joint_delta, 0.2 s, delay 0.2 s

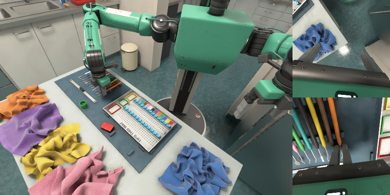R joints 57 96 -67 125 88 -80 60, 384 -490 28, 0 0 -100, 51 86 0, 9. L joints 109 35 -87 102 -72 100 -96, 540 127 251, 0 1 -100, -25 97 1, 110. Torso joints 561. Base. Camera 883 -165 598, -67 -12 -73, -22 97 5

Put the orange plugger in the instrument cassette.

R498500498500498503500497
